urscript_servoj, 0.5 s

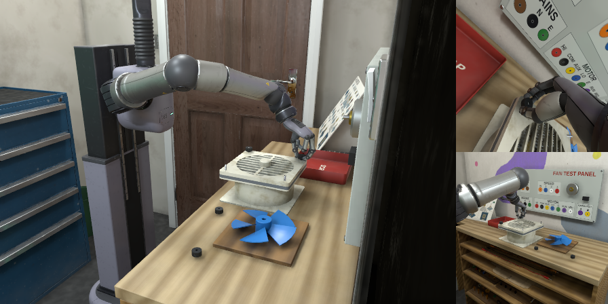R joints 111 18 63 84 -106 -65 85, 600 -8 108, -1 0 -100, 98 -22 -1, 14, tips 13 25 104, 21 52 106, 5 53 105, -8 34 51. Torso joints 701. Base. Camera 803 -1007 463, -38 86 -33, 91 41 0
servoj([1.9397, 0.3222, 1.0960, 1.4736, -1.8435, -1.1342, 1.4764])
rq_move(209)
set_thumb([0.013, 0.025, 0.104])
set_index([0.021, 0.052, 0.106])
set_middle([0.005, 0.053, 0.105])
set_ring([-0.008, 0.034, 0.051])
set_torso([0.701])
set_base([0.000, 0.000, 0.0000])

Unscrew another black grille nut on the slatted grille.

servoj([1.7601, 0.5318, 1.3189, 1.3730, -1.3710, -0.8116, -0.0127])
rq_move(255)
set_thumb([0.014, 0.037, 0.101])
set_index([0.019, 0.045, 0.104])
set_middle([0.005, 0.047, 0.102])
set_ring([-0.008, 0.035, 0.048])
